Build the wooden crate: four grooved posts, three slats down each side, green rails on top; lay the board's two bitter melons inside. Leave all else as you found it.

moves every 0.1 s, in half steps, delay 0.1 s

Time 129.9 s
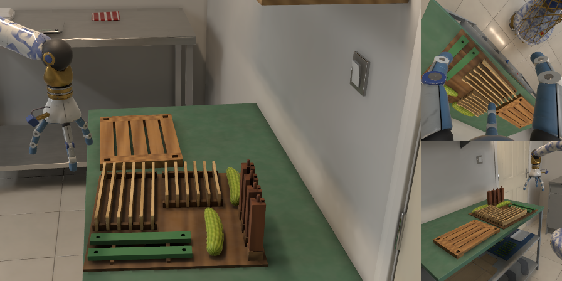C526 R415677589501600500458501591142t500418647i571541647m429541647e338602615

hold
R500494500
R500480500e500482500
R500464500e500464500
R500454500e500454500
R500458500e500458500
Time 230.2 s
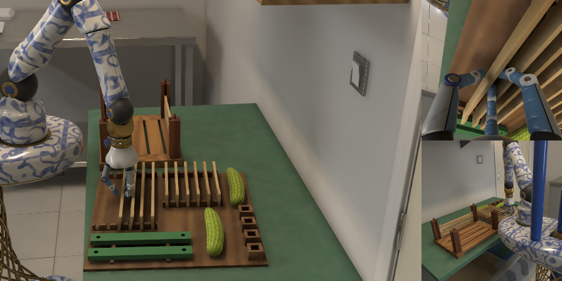C526 R444729632501600500600499508025t500479646i518510647m482510646e414596659

hold
Rt500502500i497499500m502499500
Rt500508500i492496500m507497500
Rt500510500i495498500m505497500
Rt500504500i495497500m505497500
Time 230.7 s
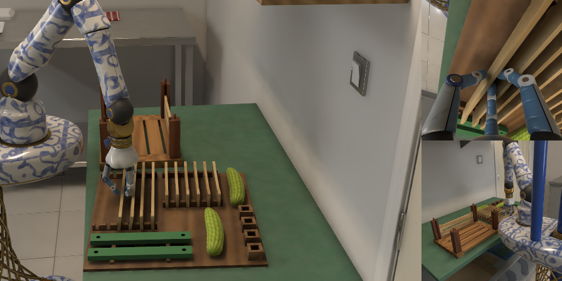C526 R444729632501600500600499508015t500485647i513508647m486508647e414596659

Ri496497500m505497500
Rt500508495i488492493m512493493
Rt500518490i478487484m522487484
Rt500524486i474484478m525484478
Rt500524485i479485481m521485482
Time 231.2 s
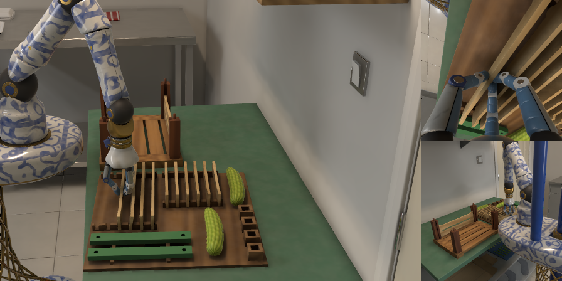C526 R444729632501600500600499508003t500487646i505505644m494505643e414596659

R500496500i478485480m522485481
R500490500
R500474500i478485480
R500458500
R501442509
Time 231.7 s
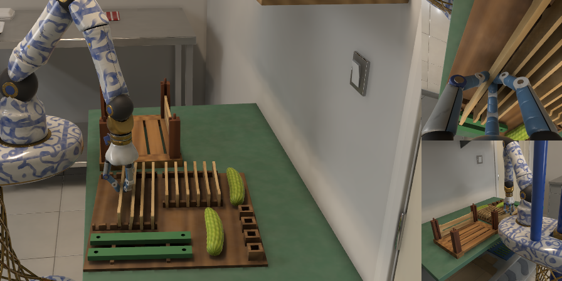C526 R444724632501600500600499508002t500487645i505505643m495505643e410593661

R507434519
R511440537
R515452553
R519462567499498502500
R521468578
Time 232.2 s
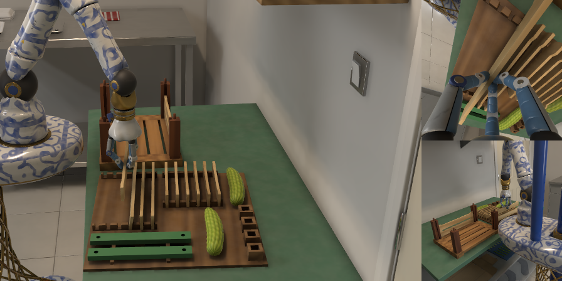C526 R447710644501600499600499508002t500487645i505505643m495505643e399587669

R524472589500498500500
R526470596500498500500
R527468601
R527468601502498501500
R525470598502496501500
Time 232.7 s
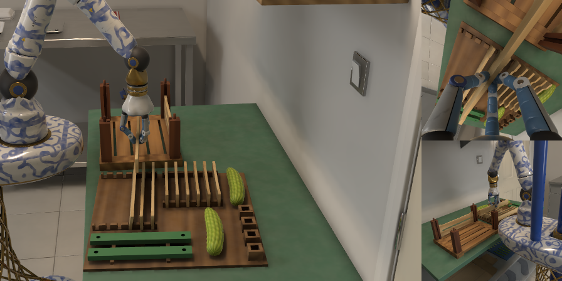C526 R454702669501600499600499510002t500487645i505505643m495505643e394585677

R527468601
R527468601
R527470601502498501500
R527470599
R527468601502496501500e511510539
